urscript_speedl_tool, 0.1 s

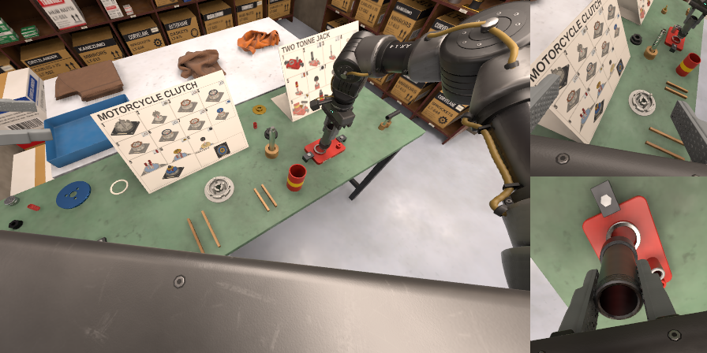R 232 543 505, 0 100 0, -36 0 93, 35. L -449 279 293, 62 53 58, 71 -5 -70, 110. Base. Camera 671, 0 86 51, 100 0 0

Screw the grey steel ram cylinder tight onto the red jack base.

speedl(in_tool([0.026, 0.044, 0.069, 0.00, 0.00, 0.00]), a=5) # right
rq_move(255) # right
speedl(in_tool([0.000, 0.000, 0.000, 0.00, 0.00, 0.00]), a=5) # left
rq_move(0) # left
set_base([0.000, 0.000, 0.00])
